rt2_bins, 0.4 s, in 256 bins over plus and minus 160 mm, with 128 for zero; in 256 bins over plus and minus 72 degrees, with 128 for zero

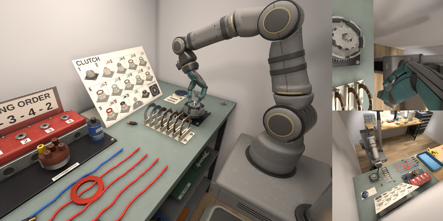R 366 -26 141, -2 49 -87, -87 -44 -23, 6, tips 13 26 105, 13 52 105, 5 36 63. Base. Camera 121 536 452, 48 -72 -51, -82 -57 3

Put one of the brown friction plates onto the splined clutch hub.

0 126 135 124 125 145 95 237 128 128 128 128 128 128 128 128 128 128 128 128
